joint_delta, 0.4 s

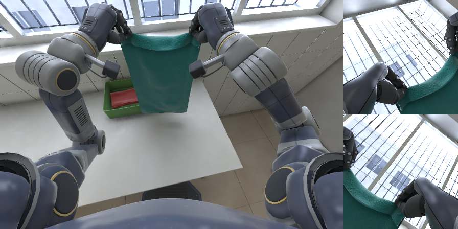R joints 37 67 -56 128 17 -69 47, 509 -65 1297, 77 28 -58, 54 20 82, 0, tips 12 45 122, 21 48 125, 1 51 127, -13 47 121, -27 49 109. L joints 24 45 -21 129 29 -74 10, 508 132 1297, 77 -28 -58, -54 20 -82, 0, tips 13 -41 124, 21 -45 124, 5 -51 125, -13 -47 122, -28 -49 110. Torso joints 639. Base. Head 0 58. Camera 103 0 1485, 53 0 -85, 0 -100 0

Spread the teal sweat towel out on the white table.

R491514517500503495502500t507525487i498483491m503489493r500500500 L496521509498503497508500t506470485i497515493m500509495r500499500l500500500 B500500500
